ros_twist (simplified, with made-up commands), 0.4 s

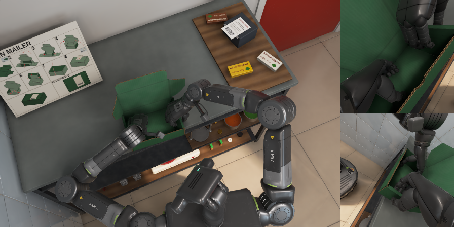R 485 35 912, 1 -7 -100, -15 99 -7, 18, tips 16 31 123, 21 64 126, 4 65 125, -12 66 121, -27 61 109. L 485 187 879, -2 0 -100, -98 21 2, 60, tips 15 -9 125, 21 -84 126, 4 -86 126, -12 -85 122, -27 -87 110. Base. Camera -51 112 2191, 41 -3 -91, -17 -99 -4

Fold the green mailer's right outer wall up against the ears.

right_twist: {linear: {x: 0.000, y: -0.007, z: 0.003}, angular: {x: 0.43, y: 0.05, z: -0.01}}
right_gripper: {position: 0.001}
right_thumb: {thumb_x: 0.000, thumb_y: 0.012, thumb_z: -0.005}
right_index: {index_x: -0.001, index_y: -0.013, index_z: -0.004}
right_middle: {middle_x: 0.000, middle_y: -0.011, middle_z: -0.002}
right_ring: {ring_x: 0.000, ring_y: -0.007, ring_z: 0.000}
right_little: {little_x: 0.000, little_y: -0.005, little_z: 0.000}
left_twist: {linear: {x: -0.004, y: 0.002, z: -0.008}, angular: {x: -0.01, y: 0.04, z: 0.00}}
left_gripper: {position: 0.060}
left_thumb: {thumb_x: 0.000, thumb_y: 0.000, thumb_z: 0.000}
left_index: {index_x: 0.000, index_y: 0.000, index_z: 0.000}
left_middle: {middle_x: 0.000, middle_y: 0.004, middle_z: -0.001}
left_ring: {ring_x: 0.000, ring_y: 0.000, ring_z: 0.000}
left_little: {little_x: 0.000, little_y: 0.000, little_z: 0.000}
cmd_vel: {linear: {x: 0.000, y: 0.000}, angular: {z: 0.000}}
